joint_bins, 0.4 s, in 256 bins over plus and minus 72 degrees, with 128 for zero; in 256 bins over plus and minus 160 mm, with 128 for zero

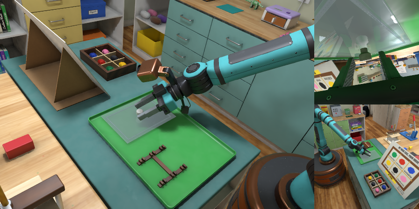R joints 23 6 119 84 21 -98, 783 -220 39, 82 4 -57, -4 100 0, 50. Base. Camera 910 406 600, -22 -74 -63, -98 18 12

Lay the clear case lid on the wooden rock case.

128 128 128 129 128 127 22 128 128 128
